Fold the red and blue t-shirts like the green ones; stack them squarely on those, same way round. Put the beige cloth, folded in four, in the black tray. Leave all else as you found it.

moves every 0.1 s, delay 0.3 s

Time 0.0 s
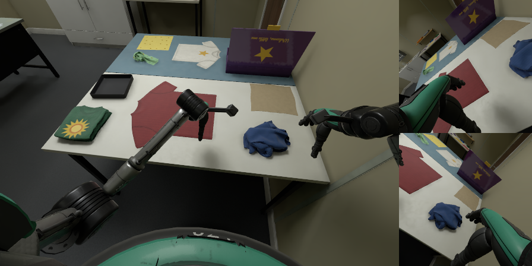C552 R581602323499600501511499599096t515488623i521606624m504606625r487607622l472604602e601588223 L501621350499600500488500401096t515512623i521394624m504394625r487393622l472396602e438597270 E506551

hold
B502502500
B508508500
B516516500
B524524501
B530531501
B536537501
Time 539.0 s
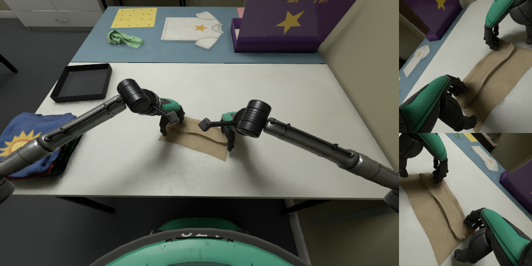C558 R521622319501599487490513599063t515508625i521586625m504585625r487586621l473588609e599576260 L474623331493599489444487418063t515492624i521414625m504414625r488414622l473412609e397574263 E500551

R498500493499500500500e501498501 L499499493499500501500
R499500495 L498500495
hold
R500500499
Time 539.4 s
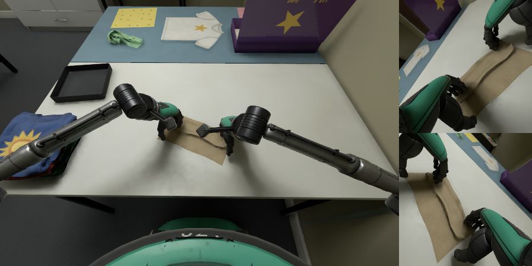C558 R520622315501599487490513599063t515508625i521586625m504585625r487586621l473588609e600576260 L473623328493599489444487418063t515492624i521414625m504414625r488414622l473412609e395573262 E500551

hold
hold
R501494501t500505500i500494500m500494500r500494500l500494500 L501494501t500493501i500505500m500506500r500505500l500506500
R501489502t500511500i500489500m500489500r500489500l500489500 L501489501t500487501i500511500m500511500r500511500l500511500
R500489502501501500500t500511500i500488500m500488500r500488500l500489500 L501489503500500499500t500487500i500512500m500512500r500512500l500511500
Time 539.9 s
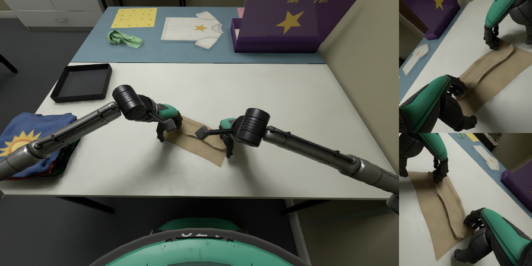C558 R520622314501599486490514599063t515508625i521586625m504585625r487586621l473588609e600576260 L473623327492599488444486418063t515492624i521414625m504414625r488414622l473412609e395573261 E500551

R498493501501503501500t500511500i500488500m500488500r500488500l500489500 L500493504501500498500t500490500i500512500m500512500r500512500l500511500
R496496500502505501500t500510500i500488500m500488500r500488500l500489500 L500495505501499498500t500490500i500513500m500512500r500513500l500511500
R496496500502505501500t500510500i500492500m500494500r500490500l500490500 L500496505501499498500t500491500i500511500m500511500r500511500l500510500
R495496500502506502500t500509500i500494500m500494500r500495500l500495500 L500495507501499497500t500496500i500506500m500506500r500506500l500505500
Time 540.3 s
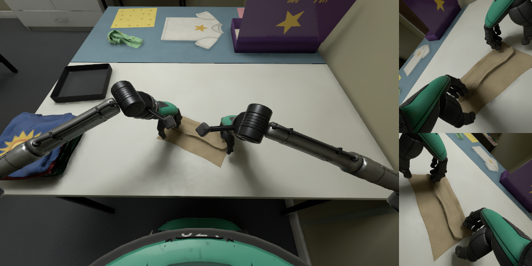C558 R520619315501599487491513599044t515516625i521576625m504576626r487576622l473578609e600576260 L473620327493599488444486418042t515481625i521424626m504424625r488423622l473422609e395573262 E500551

R496496501502507502500t500505500r500497500l500497500 L500495507501500496500t500498500m500501500r500503500l500503500
R496496502503507502500t501502499m500498499 L501496508501499496500t500494498i500504499m500502499
R497497503503507502500t501509497i500494498m500496498 L502497508501499496500t500498500i500501500m500501500
R498498503503508502500t500501500i500499500m500499500 L502498508501499497500t500496499i500503499m500502499
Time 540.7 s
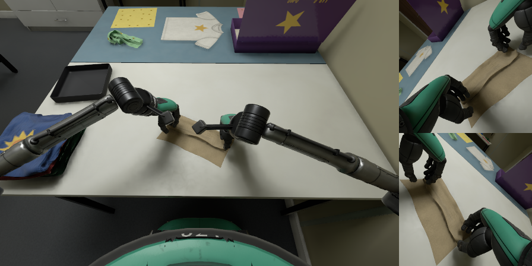C558 R518617315498599489498511599022t515528625i521564626m504565626r487564622l472566609e598577261 L473619329496599490445489418019t515471625i521437626m504437626r488436622l473434609e395572262 E500551

R499499503503508502500 L502498509501499497500t501493498i500504499m500502499
R499499503503508502500 L503499509501499497500t500501500i500499500m501500500
R500500504503509502500 L504499509501500497500m500499501
R500500505503509502500 L504500508501500497500
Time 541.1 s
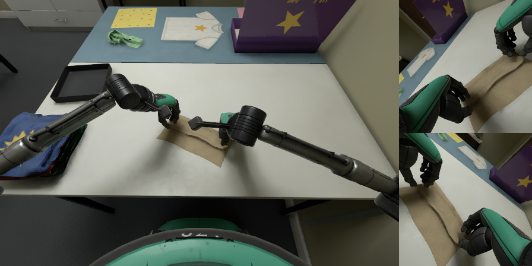C558 R517616316494600493508507599011t515535623i521560625m504561624r487563622l472565609e596579261 L474617333501600491445493417015t515468624i521439625m504438625r487438622l472435609e395572262 E500551

R500501506503508501500 L504501508501500497500
R501502506502508501500 L505502508501500497500
R501502506502507501500 L505502508
R501502506502507501500 L505502507501499498500
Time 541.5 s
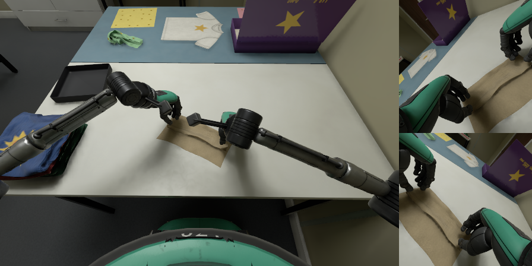C558 R517616318491600498520503598016t515531625i521562626m504562625r487563622l472565609e594581260 L476617336505600492445496416015t515468624i521438625m504438625r487438622l472435609e396573263 E500551

R501502506502506501500 L505503506
R502503505502505501500 L505503505501500498500
R502502504502504500500 L504502504
R501501503501503500500 L502501502500500499500
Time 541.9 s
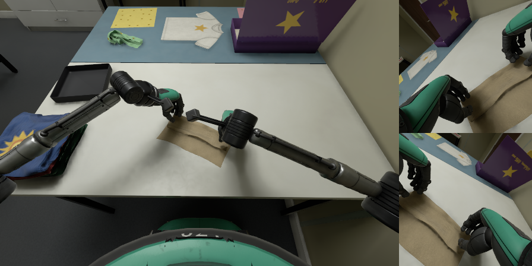C558 R517617321489599503531501595016t515531625i521562626m504562625r487563622l472565609e592583260 L478618340509599493446499416016t515469624i521438625m504438625r487438622l472435609e399575265 E500551

hold
hold
hold
R500501500 L500502500
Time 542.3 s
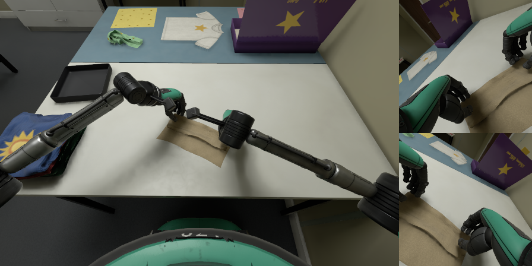C558 R517618323489599505535499594016t515531625i521562626m504562625r487563622l472565609e591583260 L479619341511599494445500416016t515469624i521438625m504438625r488438622l472435609e400575265 E500551

R500503500 L500503500
R500505500e502498501 L500505501
R501506500 L500505501
R501506501 L501507501
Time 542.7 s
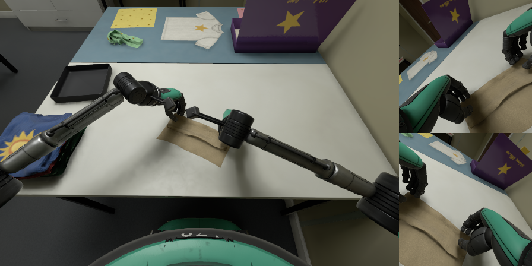C558 R517618323489599505536499593016t515531625i521562626m504562625r487563622l472565609e591583260 L479620341511599494446500416016t515469624i521438625m504438625r487438622l472435609e400575265 E500551

R501507501 L501507500
R500507501 L501507501
R500507501 L500507501
R500506501 L500507501
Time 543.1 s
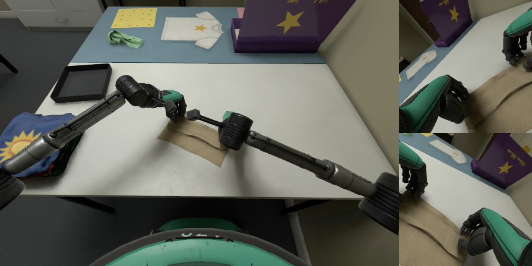C558 R518621323489599505536499593016t515531625i521562626m504562625r487563622l472565609e591583260 L480622342511599494446500416016t515469624i521438625m504438625r487438622l472435609e401576265 E500551

R501506501 L501506500
R501505500 L501505500
R501504500 L500504500
R500502500
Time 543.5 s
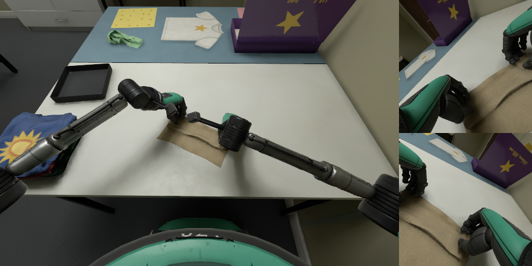C558 R518624324489599505536499593016t515531625i521562626m504562625r487563622l472565609e591583259 L480625342511599494446500416016t515469624i521438625m504438625r487438622l472435609e401577265 E500551

R500502500
Rm500501500
hold
Rt500501500
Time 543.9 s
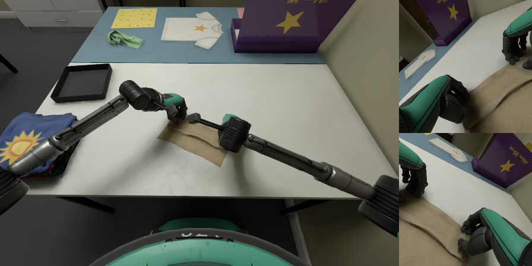C558 R518625324489599505536499593016t515531625i521562626m504562625r487563622l472565609e591584259 L480626343511599494446501416016t515469624i521438625m504438625r488438622l472435609e402577265 E500551

Rt500495500i500506500m500507501r500505500l500505500 Lt500506500i500494500m500492500r500493500l500494500
R499502498t500487500i500511500m500514501r500510500l500510500 L499502498t500514500i500488500m501484500r500491499l500490500
R499502497t500479499i500516500m500521500r500512500l500515500 L498502497t500522500i500484500m501477500r500485500l500486500
R499502496t500473498i500517500m500526499r500515500l500517500 L497502497t500527499i500483500m501477499r500482500l501485500
R499502496t500476498i500512500m500523498r500512500 L497502497t500524499m500483499r500487500
R499501496t500483498m500516498r500509500 L498502496t500517498m499495500
R498501497 L498502496m499504501l500497500
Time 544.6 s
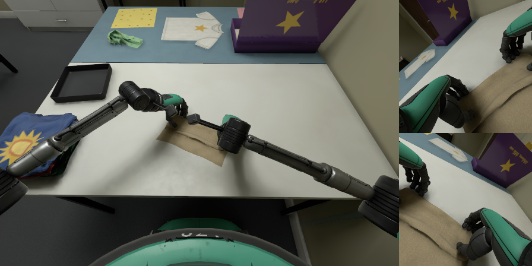C558 R518625323489599505536499593051t516513624i521578626m504581625r487576622l472581610e591584259 L479626342511599494446501416053t516487624i521422625m505416625r487422622l472420610e401577264 E500551

R498500497t499499500m500496502r500503500 L498501496t499502500m499507501
R499500497t499508502m500490502 L497501496t499492501m500507501
R499500497t500511502m500489502 L497502497t500489502m500506501
R499501496m500491501 L497502497t500490501e496497499
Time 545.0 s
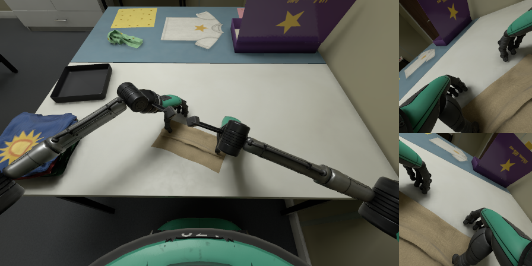C558 R517625322489599505536499593078t516497622i521584626m504597623r487584622l472587610e591584258 L479626341511599494446501416075t516503622i521416625m504411625r487415622l473413610e400577263 E500551

R498501496t500506501m500493501 L498502496t500492501e496497499
R498501496t500504501m500495501 L498502496m500503500
R498502497 L498502497t500495500m500502500
R499502496t500502500m500497500 L497503497t500496500m500501500
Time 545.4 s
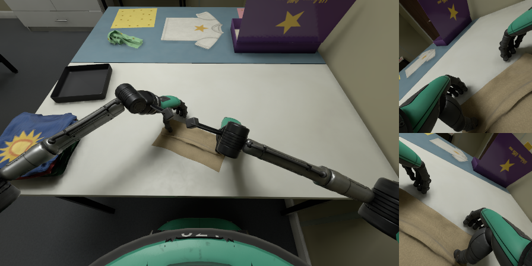C558 R517625320489599506536499593062t515508624i521584626m504585625r487585622l472587610e591584258 L478626340511599494446501416062t515493624i521416625m504416626r487415622l473413610e399576263 E500551

R499502496 L497503497
R499502497m499498500 L498503497m500499500
Rt500499500m499500500
Rt500498500 Lt500501500
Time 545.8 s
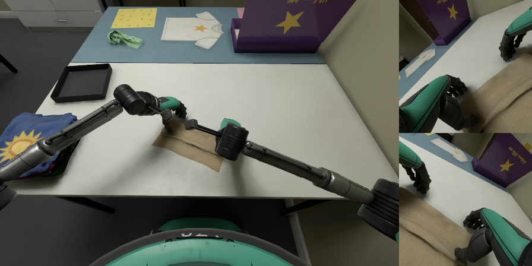C558 R516625319489599505536499593057t515511625i521584626m504583626r487585622l472587610e591585258 L477626339511599494445501416058t515489624i521416625m504417625r487415622l473413610e398576262 E500551

Rm500501500 Lt500502500
Rt499497500 Lt500503500m500499500
Rm500501500 L499502499t500504500
hold
Rm500502500 Lt499504500
Lm500499500
R500501500t500501500i500498500m500498501r500497500l500498500 Lt499498500i500503500m500502500r500503500l500501500
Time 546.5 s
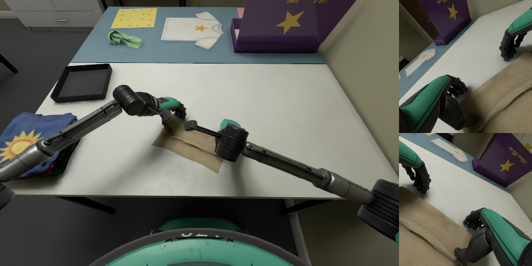C558 R516625319489599505536499593059t515510625i521584626m504583625r487585622l472587610e591585258 L477626338511599494446501416058t515489624i521416625m504416625r487415622l473413610e397576262 E500551

R500495500t500508500i500492500m500491501r500492500l500493500 L500496499t500491500i500509500m500508500r500508500l500507500
R500489500t500511500i500488500m500488500r500488500l500489500 L500490499t500488500i500512500m500512500r500512500l500510499
R500489500t500511500i500488500m500487500r500488500l500490499 L500489500t500488500i500512500m500512500r500512500l500509499
Rt500510500i500487500m500487500r500488500l500490500 L500494499500499500500t500490500i500512500m500512500r500512500l500509500
R499499500499499500500t500510500i500488500m500489500r500488500l500489500 L500498499500499501500t500491500i500512500m500512500r500512500l500512500
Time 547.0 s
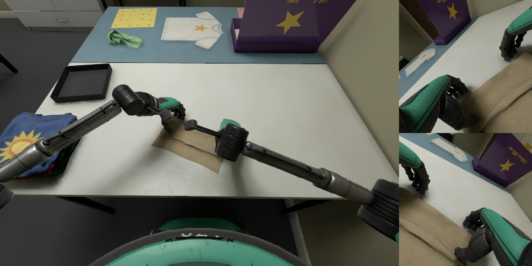C558 R516624319489599505536499593050t515514625i521579626m504578626r487580622l472581610e591585258 L477625337511599493446500416050t515486624i521421625m504421625r487421622l473418610e397575262 E500551

R499499500t500511500i500493500m500494500r500495500l500495500 L500499498500499501500t500491500i500505500m500505500r500505500l500511500
R499498500t500503499i500497499m500498499r500495500l501494500 L500499498500499501500t500497500i500504500m500505500r500504500l500505500
R499498499499500499500t501511497i499492498m500496499 L499499498t500497500l500503500
R498498499t500502500i500499500m500499500l500497500 L499498498499499501500m500501500
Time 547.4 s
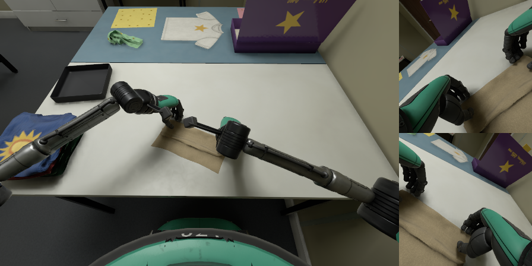C558 R516622318489599504535500594019t515528625i521562626m504562626r487564622l472567609e591584258 L477623337510599494447500416020t515472624i521437625m504437625r487437622l473433609e397575262 E500551

R498499499499499500500t500507498i500497499m500498499 L500498498499499501500t501490497i499506498m500502499
R499499500499499500500t499497501i500503501m500501500 L500498498499498501500t500499500i500501500m500501500
R499498500498499500500t500498501 L500498498t500494498i500503499m500502499
L500498497500499501500t499503501i500497501m500499500
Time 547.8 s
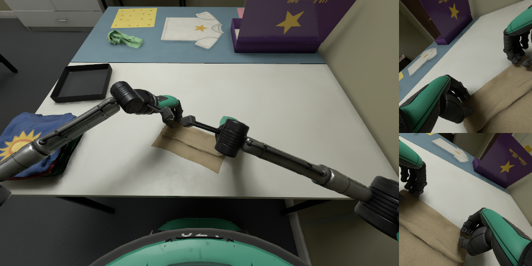C558 R515621318490599503535501594010t516534624i521559625m504560625r487562622l472564609e590585259 L476622336509599493448499415016t515469624i521439625m504438625r487438622l473436609e397575262 E500551

R498498499499499500500 L500498497500499502500
Lm500499501
R498498499499499499500 L500498498499499501500
L500499498
